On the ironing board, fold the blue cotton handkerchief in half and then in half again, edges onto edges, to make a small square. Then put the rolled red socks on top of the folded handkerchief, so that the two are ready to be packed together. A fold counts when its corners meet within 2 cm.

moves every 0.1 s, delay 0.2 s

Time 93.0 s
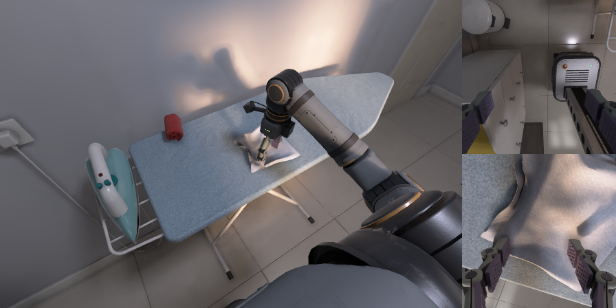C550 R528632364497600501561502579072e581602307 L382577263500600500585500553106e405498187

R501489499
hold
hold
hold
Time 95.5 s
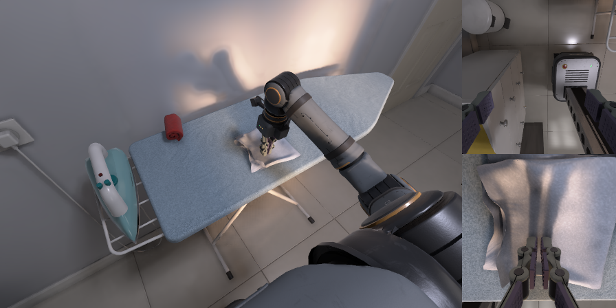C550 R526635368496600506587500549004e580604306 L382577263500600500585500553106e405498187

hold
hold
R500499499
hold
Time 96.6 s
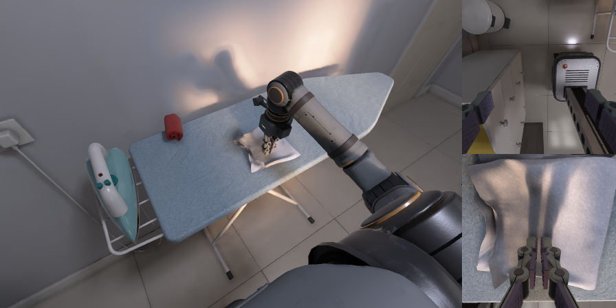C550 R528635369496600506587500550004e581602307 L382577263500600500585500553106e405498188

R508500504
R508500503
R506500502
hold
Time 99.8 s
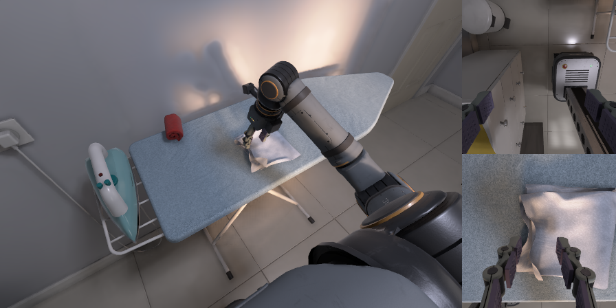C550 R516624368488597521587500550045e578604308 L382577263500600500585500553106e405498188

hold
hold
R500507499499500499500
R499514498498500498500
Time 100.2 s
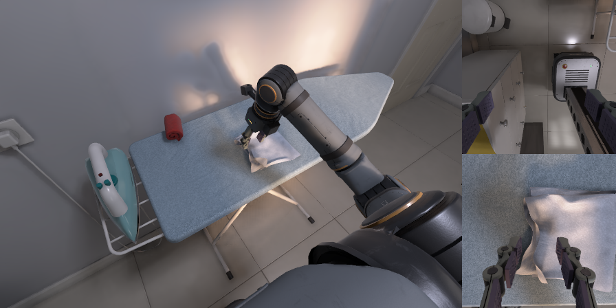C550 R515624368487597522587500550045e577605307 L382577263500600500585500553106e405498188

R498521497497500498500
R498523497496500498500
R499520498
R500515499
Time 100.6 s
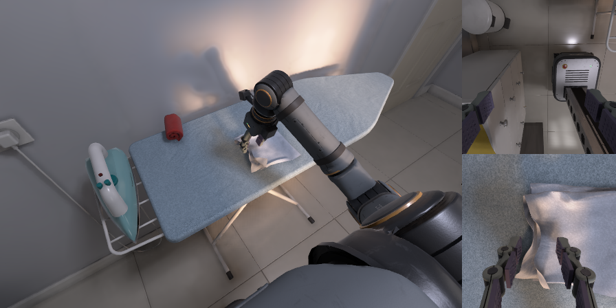C550 R515629368489597520587500550045e574608305 L382577263500600500585500553106e405498188

R501508499
hold
hold
hold
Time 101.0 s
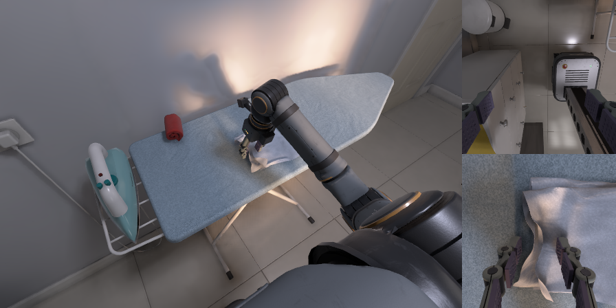C550 R515635367490598518587500550045e571611303 L382577263500600500585500553106e405498187

R501499500500500500491
hold
hold
hold
hold
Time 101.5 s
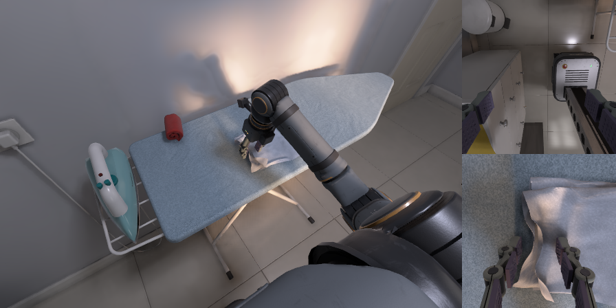C550 R515635368490598518587500550040e572611303 L382577263500600500585500553106e405498188

hold
R501499499500500500491
hold
hold
hold
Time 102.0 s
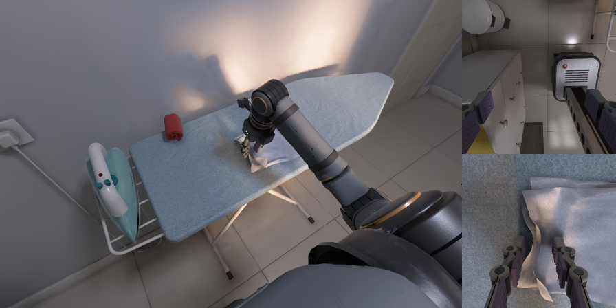C550 R515635368490598518587500550030e572611303 L382577263500600500585500553106e405498188

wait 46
R501499499500500500490
hold
hold
R501499500
hold
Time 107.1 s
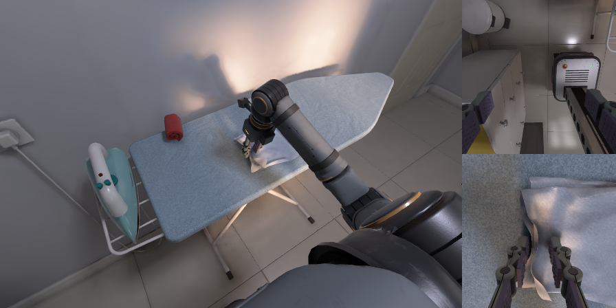C550 R515635368490598518587500550022e572611303 L382577263500600500585500553106e405498188

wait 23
R501499499
hold
hold
hold
hold
hold
hold
hold
hold
hold
hold
hold
hold
hold
hold
hold
hold
hold
hold
hold
hold
hold
R501499499501500500492
hold
hold
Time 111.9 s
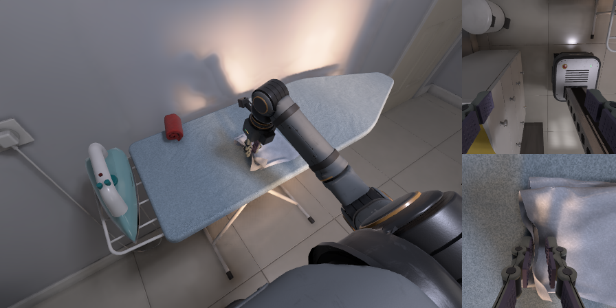C550 R515635368490598518587500550017e572611303 L382577263500600500585500553106e405498188

hold
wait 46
R501499499500500500495
hold
R501499500
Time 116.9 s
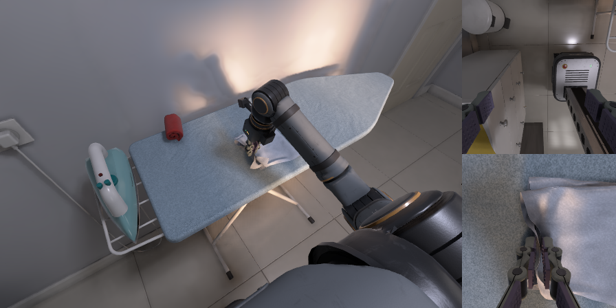C550 R515635368490598518587500550007e572611303 L382577263500600500585500553106e405498188

hold
hold
R501499499
hold
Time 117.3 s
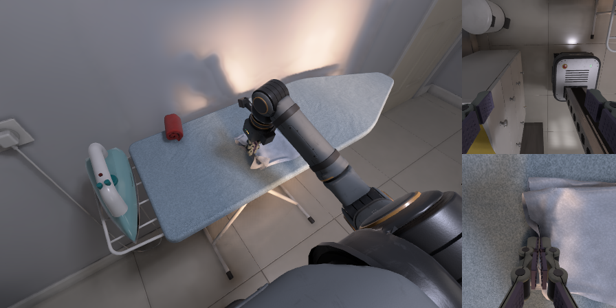C550 R515635368490598518587500550002e572611303 L382577263500600500585500553106e405498188

hold
R504492501
R508483504
R515472508
R520465511
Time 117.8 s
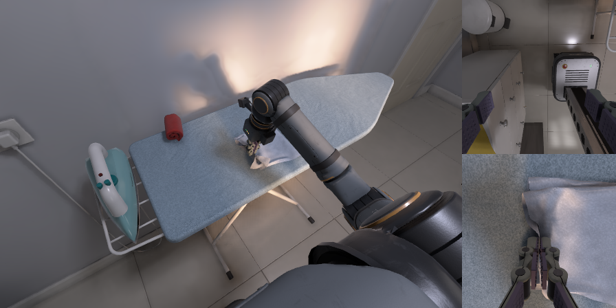C550 R515634368490598518587500550002e573610303 L382577263500600500585500553106e405498188

R526461514501500499500
R530461516501500497500
R534464519499500497500
R537468521497500499500
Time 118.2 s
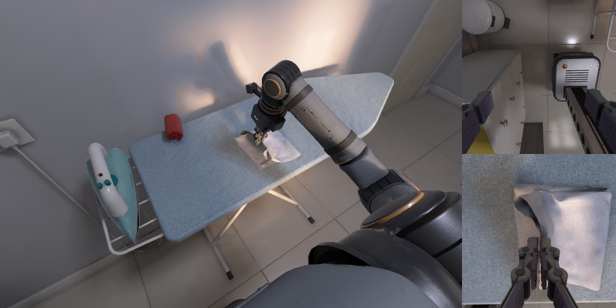C550 R521624372490598519587499550002e581601309 L382577263500600500585500553106e405498187

R540475524492500502500
R543483525489500505500
R543493525490501504500
R543502524494501501500
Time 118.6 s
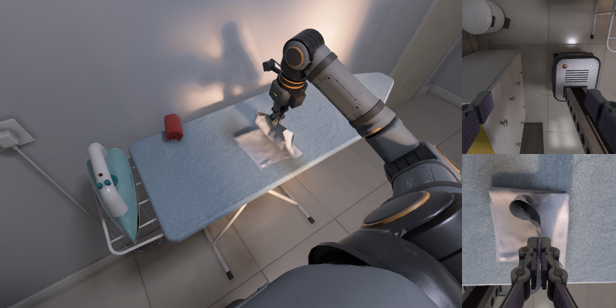C550 R532613378492598517587499550002e589586314 L382577263500600500585500553106e405498187

R541510522499500496500
R538515520503499494500
R530515516504499493500
R522513512504500495500
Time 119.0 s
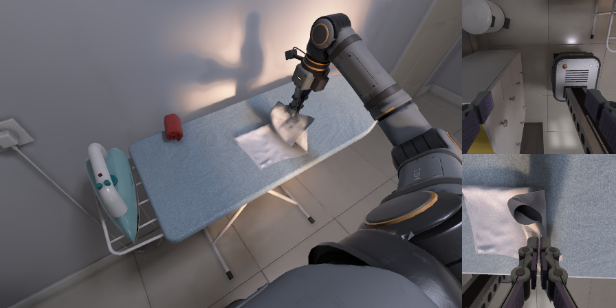C550 R548612388488599505587508549002e589582316 L382577263500600500585500553106e404498187

R512507506
R505503502501500498500
hold
R500499498
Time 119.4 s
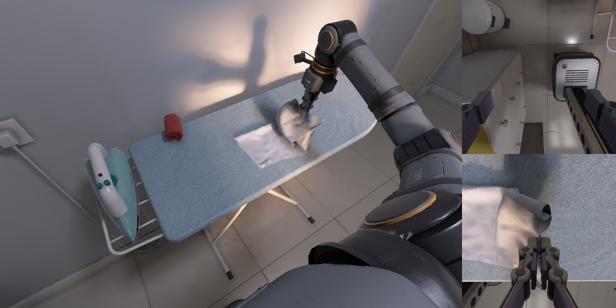C550 R557617394494599509587501550002e590582316 L382577263500600500585500553106e404498187

hold
hold
hold
R494494495
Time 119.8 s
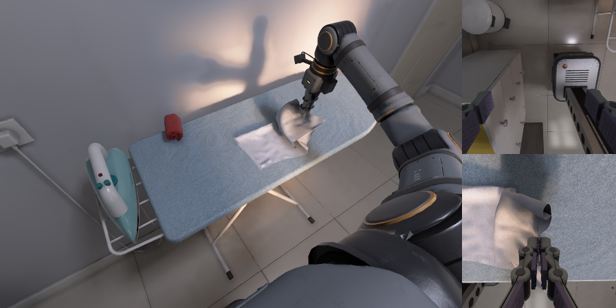C550 R558617394495600509587500550002e590582316 L382577263500600500585500553106e405498187

R488489491
R478483485
R471481480
R465484477501500501500
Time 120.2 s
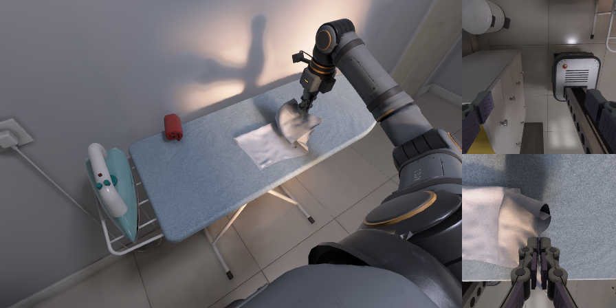C550 R555615392495599509587499550002e589582316 L382577263500600500585500553106e404498187

R462491475502500502500
R462501474503500503500
R463508474503500503500
R465515476503500503500
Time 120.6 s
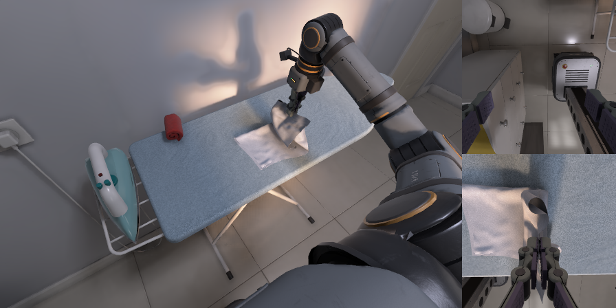C550 R545610386495599511587499550002e589583316 L382577263500600500585500553106e405498187

R468520478503500503500
R472524481504500503500
R477526483503500503500
R481526486502500502500
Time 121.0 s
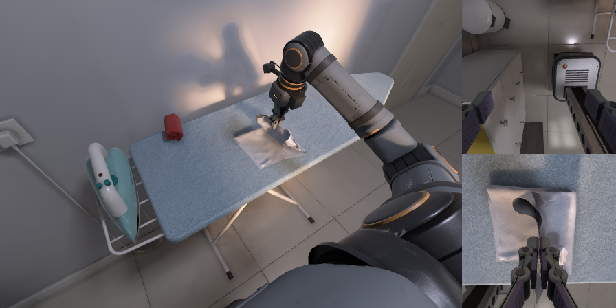C550 R531616377492598515587499550002e587589314 L382577263500600500585500553106e405498188

R484525488
R487522491
R490518493
R495511495
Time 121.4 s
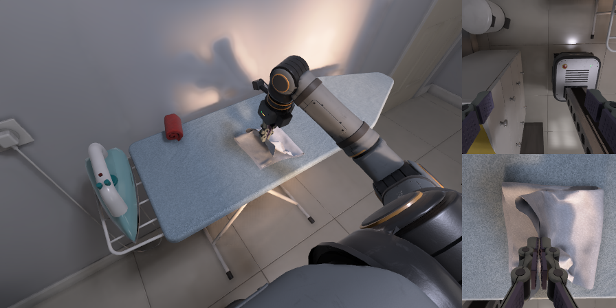C550 R524625372490598518587500550002e585597309 L382577263500600500585500553106e404498188

hold
hold
hold
hold
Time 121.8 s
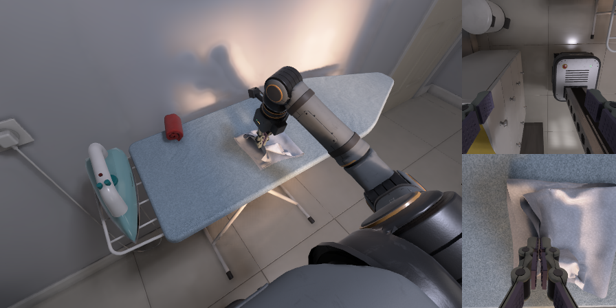C550 R522629371490598518587500550002e582602307 L382577263500600500585500553106e405498187

R499504499
R498509498
R497514497
R498513497501500500512
R498506498
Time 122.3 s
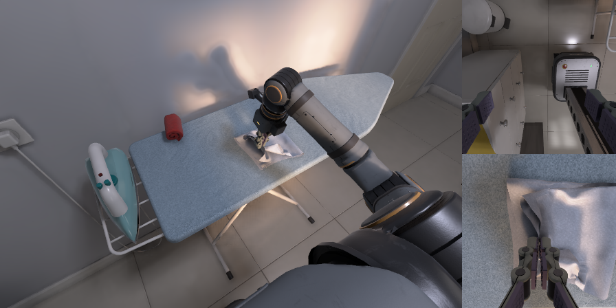C550 R522630371490598518587500550002e581603306 L382577263500600500585500553106e405498187

R499497499500500500511
R500486502
R503480505499499500494
R507484512496498500500
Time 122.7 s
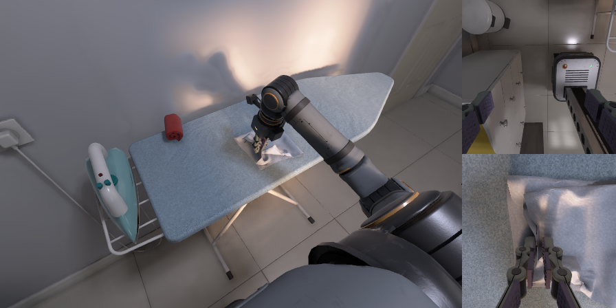C550 R521634371490598518587500550013e580605305 L382577263500600500585500553106e405498188

R512495518493496500500
R510509515492497499500
R506517509493498498500
R501518502
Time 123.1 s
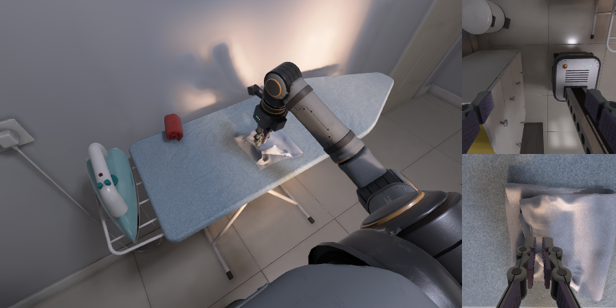C550 R523629374490599514586502551004e578602309 L382577263500600500585500553106e405498188

R500514499499500498500
R501508498
R501503498500500499508
R500500498500500500500
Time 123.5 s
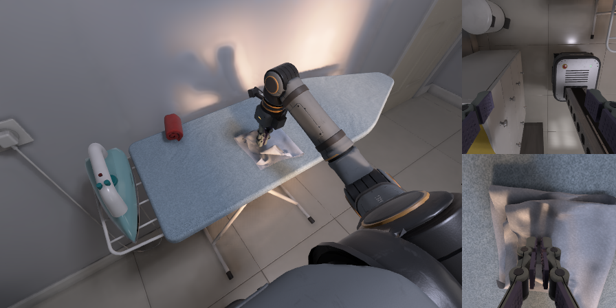C550 R524634377491599507585504553005e573605310 L382577263500600500585500553106e405498187

R498500498500500500516
R496500497
R496500497500500500509
R495500496
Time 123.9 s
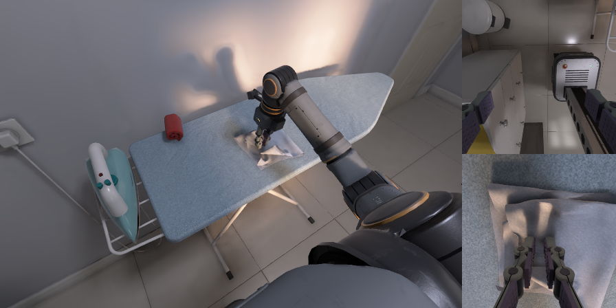C550 R524635377492599507585503553013e572606310 L382577263500600500585500553106e405498188

R496500496500500500511
R495500496
R496500496500500500511
R495500496
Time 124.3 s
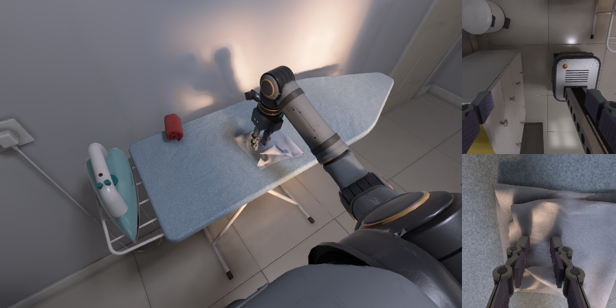C550 R522635375492599507585503553033e571607309 L382577263500600500585500553106e405498188

R496500496500500501510
R496500496
R496501497
hold
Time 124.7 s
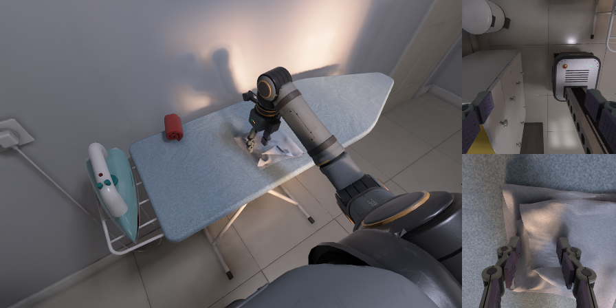C550 R520635374492599507585503553049e569608309 L382577263500600500585500553106e405498188

R498500498
R499495499
R500489499
R501479499501500503500
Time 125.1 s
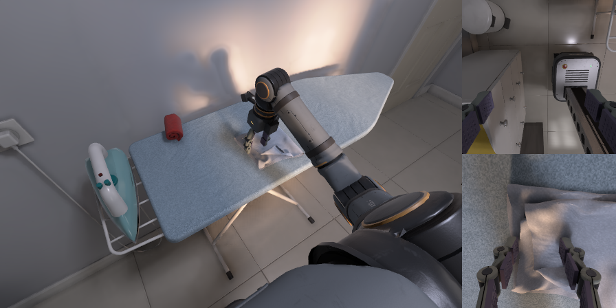C550 R519635374492599507585503553052e568609309 L382577263500600500585500553106e405498188

R502473499501500505500
R502472499501500506500
R501476499501500505500
R500485499
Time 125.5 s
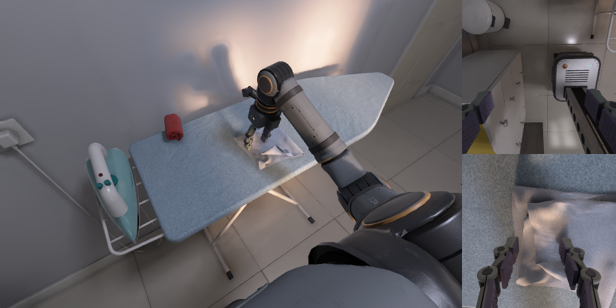C550 R519630373489599508585505553052e571606310 L382577263500600500585500553106e405498187

hold
hold
R501499499
hold
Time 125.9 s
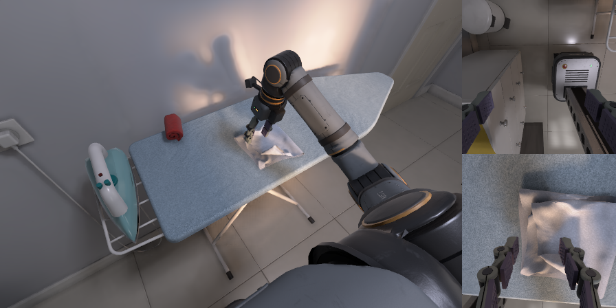C550 R519624373485598509584508553052e575602312 L382577263500600500585500553106e405498187

R502499499500500500496
R503500500500496500500
R505500501501492500487
R508501503501484499500
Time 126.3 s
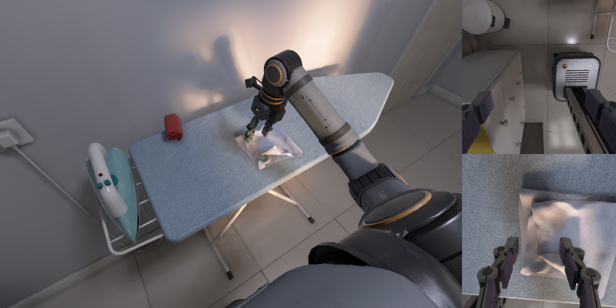C550 R519624373485599509584508553051e575602312 L382577263500600500585500553106e405498187

R511501504501477499486
R513502506501471498500
R515502506501468498481
R516502506502466497500
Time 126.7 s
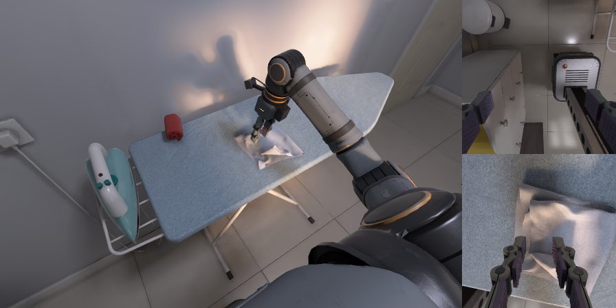C550 R522624375485599506572507569028e577600312 L382577263500600500585500553106e405498187

R516502506502466498486
R515502505502468498500
R513504505501472498500
R509509503500480496500
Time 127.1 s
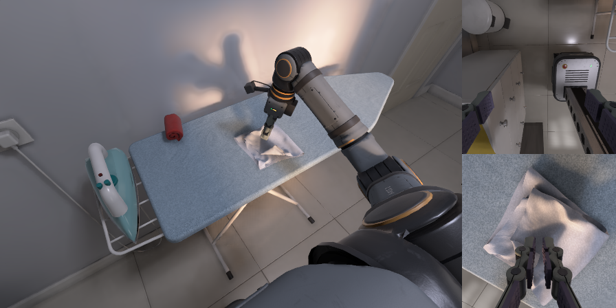C550 R527626377485599502539504592005e578598313 L382577263500600500585500553106e405498187

R505514502500489495500
R502518500499496494500
R500519499499499494500
R500517499
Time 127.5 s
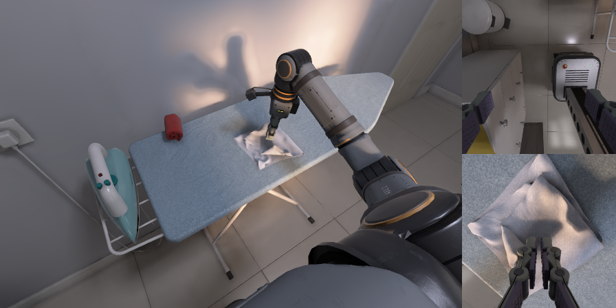C550 R530629379490599499517503598005e576599314 L382577263500600500585500553106e404498187

R500513499
R501508499
R501503498500500500508
R501500497
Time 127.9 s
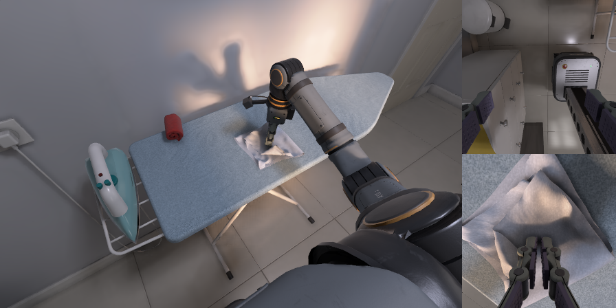C550 R530635379494600498517503599005e572603313 L382577263500600500585500553106e405498187

R500500495500500500517
R500500494
R500500493500500500517
R500500493
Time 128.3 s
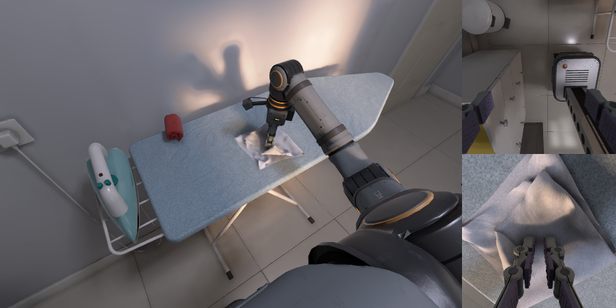C550 R530635378494600498517503599018e572603313 L382577263500600500585500553106e405498188

R500500493500500500512
R500500493
R499500493500500500512
R499500493
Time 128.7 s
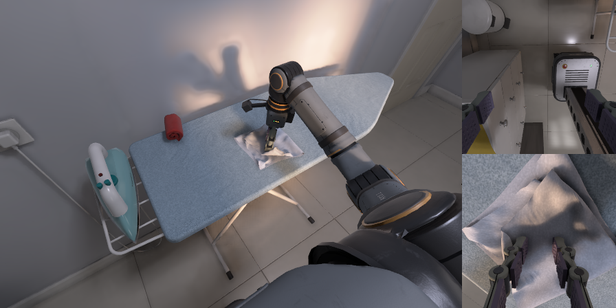C550 R529635376494600498517503599038e574603312 L382577263500600500585500553106e405498188

R499501493500500500512
R500501493
R499501493500500500512
R499501493
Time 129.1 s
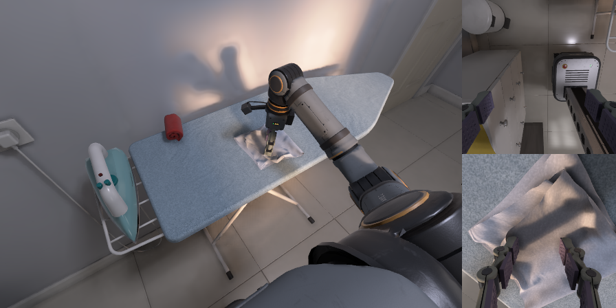C550 R529636374495600498516502599056e575603311 L382577263500600500585500553106e405498188

R499502493499500501511
R500502493
R500502493500500500512
R500503493500500500500
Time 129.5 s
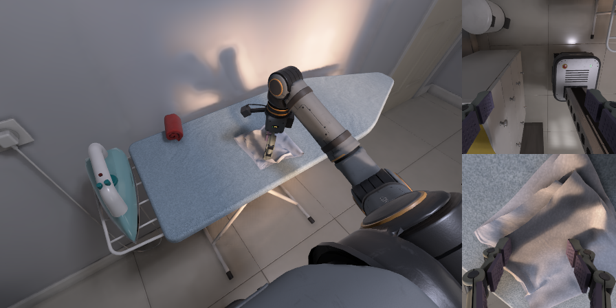C550 R529636372494600498516503599073e576603309 L382577263500600500585500553106e405498187

R499503493500500500512
R499502493
R499502493
R500501495
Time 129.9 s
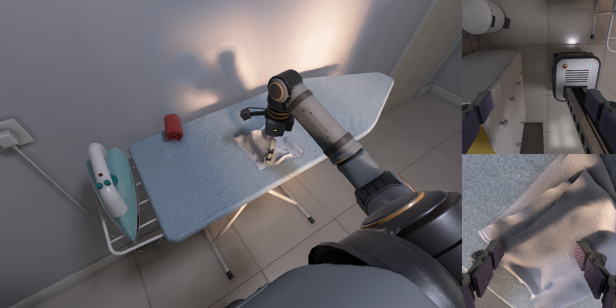C550 R528637370494600498516503599090e578604308 L382577263500600500585500553106e405498187

R500500497
R501496498
R500490499
R501482499501500501500
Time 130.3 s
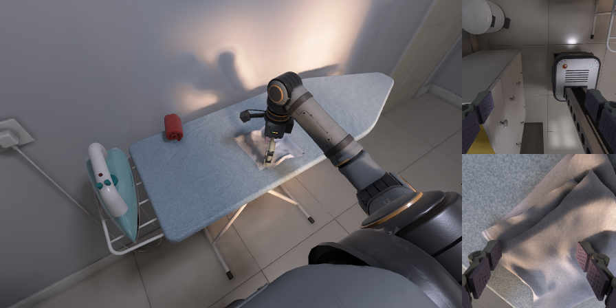C550 R528638369495600499517502599091e579604307 L382577263500600500585500553106e405498188

R500476499503500502500
R501475499504500502500
R501479499503500502500
R501487499
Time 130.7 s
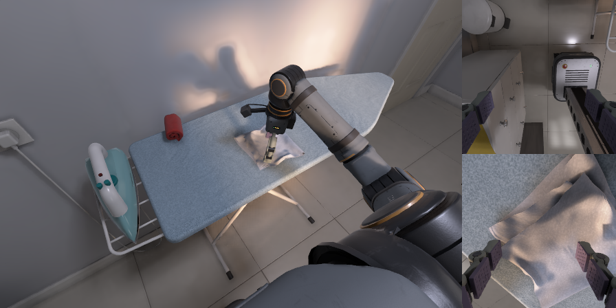C550 R528632368493600500517501599090e581601308 L382577263500600500585500553106e405498187

hold
hold
hold
hold
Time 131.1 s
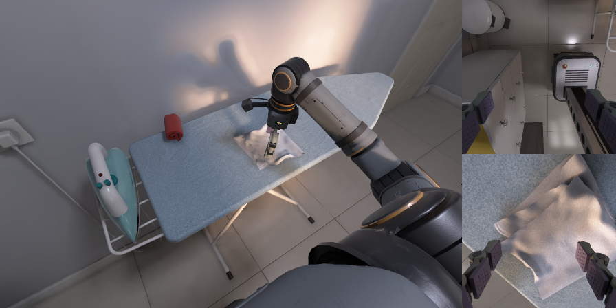C550 R528628368492600502517499599090e584597310 L382577263500600500585500553106e404498188

R499498501501504501492
R496498505501508502474
R492497510502515503500
R489497513502520503460
R487496516503524504462
